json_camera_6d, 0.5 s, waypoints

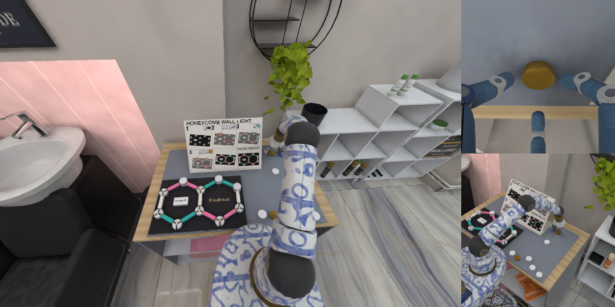R 264 -25 990, -2 40 92, -90 -40 15, 60, tips 0 -40 147, 32 19 146, -31 18 146. Base. Head -4 47. Camera 748, 0 -68 -73
{"arm": {"position": [0.264, -0.025, 0.990], "rotation": [-0.433, 0.824, -0.366, -0.901, -0.404, 0.155], "gripper": 0.060, "thumb": [0.000, -0.040, 0.147], "index": [0.032, 0.019, 0.146], "middle": [-0.031, 0.018, 0.146]}, "base": [0.000, 0.000, 0.000], "head": [-0.071, 0.824]}

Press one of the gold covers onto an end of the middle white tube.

{"arm": {"position": [0.265, -0.026, 0.972], "rotation": [-0.436, 0.690, -0.578, -0.900, -0.335, 0.279], "gripper": 0.059, "thumb": [0.000, -0.038, 0.147], "index": [0.032, 0.020, 0.146], "middle": [-0.032, 0.019, 0.147]}, "base": [0.000, 0.000, 0.000], "head": [-0.073, 0.823]}
